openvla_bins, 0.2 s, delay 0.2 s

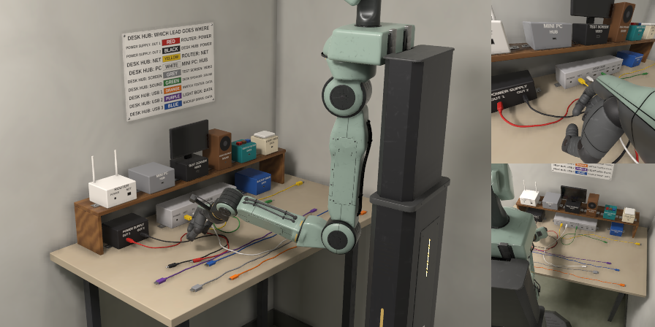R -186 234 2232, -55 76 33, 3 -38 92, 8, tips 22 37 129, 24 76 131, 8 53 89, -13 48 80. Base. Camera 1760, 0 -95 -32

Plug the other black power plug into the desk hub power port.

127 138 110 129 101 118 18 128 128 128 128 128 128 128 128 128 128 128 128 128 128 128
